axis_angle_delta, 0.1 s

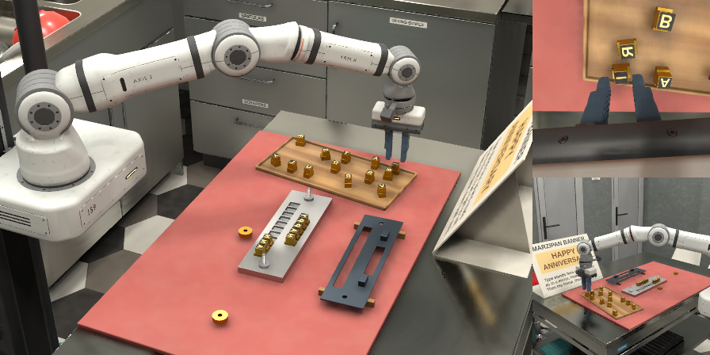R 680 436 938, 1 -1 -100, -100 -8 -1, 23. Base. Camera 1153 -1273 1982, -36 77 -53, 91 41 -2

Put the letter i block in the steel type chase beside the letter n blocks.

position: 0.0 0.1 -0.6
